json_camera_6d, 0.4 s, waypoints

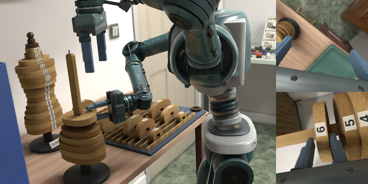R -163 73 1186, -88 21 -42, 8 95 31, 30. L -104 -76 865, 8 95 31, -16 32 -94, 110. Base. Camera 654, -8 -95 -31
{"right": {"position": [-0.163, 0.073, 1.186], "rotation": [-0.462, -0.238, 0.854, 0.080, 0.948, 0.307], "gripper": 0.030}, "left": {"position": [-0.104, -0.076, 0.865], "rotation": [0.984, -0.023, -0.175, -0.159, 0.316, -0.935], "gripper": 0.110}, "base": [0.000, 0.000, 0.000]}

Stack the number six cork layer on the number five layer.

{"right": {"position": [-0.161, 0.072, 1.187], "rotation": [-0.463, -0.238, 0.854, 0.078, 0.949, 0.307], "gripper": 0.033}, "left": {"position": [-0.104, -0.076, 0.865], "rotation": [0.984, -0.023, -0.175, -0.159, 0.316, -0.935], "gripper": 0.110}, "base": [0.000, 0.000, 0.000]}
